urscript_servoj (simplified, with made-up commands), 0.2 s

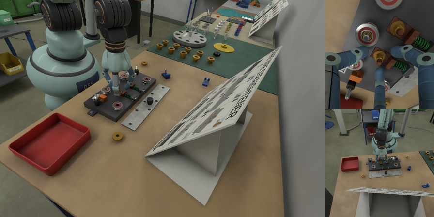R joints 18 5 127 5 39 -22, 321 -108 41, 0 0 -100, 100 1 0, 42, tips 0 -29 146, 25 15 146, -25 15 147. Torso joints 224. Base. Camera 650 -495 423, -26 68 -68, 88 45 12
servoj([0.3145, 0.0842, 2.2237, 0.0894, 0.6748, -0.3856])
rq_move(179)
set_thumb([0.000, -0.029, 0.146])
set_index([0.025, 0.015, 0.146])
set_middle([-0.025, 0.015, 0.147])
set_torso([0.224])
set_base([0.000, 0.000, 0.0000])

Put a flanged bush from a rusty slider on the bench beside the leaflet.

rq_move(195)
set_thumb([0.000, -0.024, 0.146])
set_index([0.021, 0.012, 0.146])
set_middle([-0.021, 0.012, 0.147])
set_base([0.000, 0.000, -0.0001])
